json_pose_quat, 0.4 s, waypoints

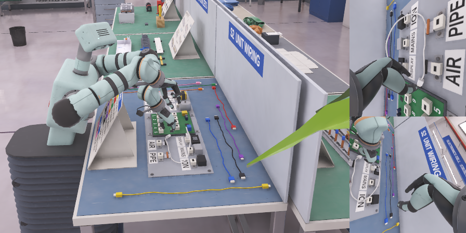R 485 -346 1073, 32 -13 -94, 68 72 14, 17, tips 13 19 104, 12 60 105, 6 36 62. L 467 -129 863, 0 46 -89, -86 46 24, 15, tips 12 -20 104, 13 -58 105, 5 -36 62. Base. Camera 373 -1736 1660, 7 91 -42, 100 -9 -2
{"right": {"position": [0.485, -0.346, 1.073], "rotation": [0.177, 0.374, 0.910, 0.001], "gripper": 0.017, "thumb": [0.013, 0.019, 0.104], "index": [0.012, 0.060, 0.105], "middle": [0.006, 0.036, 0.062]}, "left": {"position": [0.467, -0.129, 0.863], "rotation": [0.118, -0.477, 0.846, 0.208], "gripper": 0.015, "thumb": [0.012, -0.020, 0.104], "index": [0.013, -0.058, 0.105], "middle": [0.005, -0.036, 0.062]}, "base": [0.000, 0.000, 0.000]}

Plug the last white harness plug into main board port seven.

{"right": {"position": [0.486, -0.346, 1.073], "gripper": 0.018, "index": [0.012, 0.059, 0.105], "middle": [0.005, 0.036, 0.062]}, "left": {"position": [0.470, -0.111, 0.818], "rotation": [0.117, -0.481, 0.844, 0.209], "gripper": 0.014, "middle": [0.005, -0.036, 0.063]}, "base": [0.000, 0.000, -0.001]}
